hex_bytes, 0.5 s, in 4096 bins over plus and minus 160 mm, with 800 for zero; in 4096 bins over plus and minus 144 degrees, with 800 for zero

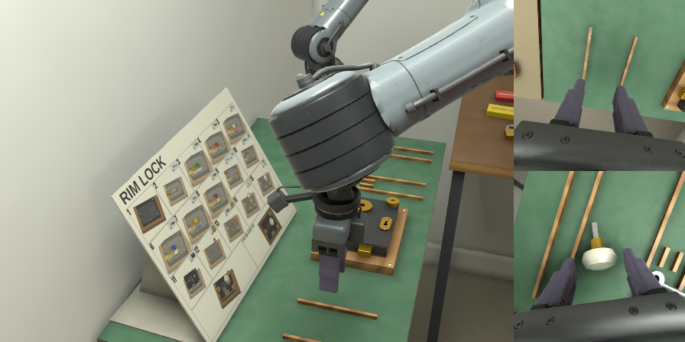R 224 788 1399, 39 92 7, 19 0 -98, 64. L 107 696 836, 0 100 0, 31 0 95, 40. Base. Camera 826, -1 52 86, 100 2 0

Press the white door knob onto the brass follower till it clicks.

8058088D07FE802801BF6800800800800800800935800800800
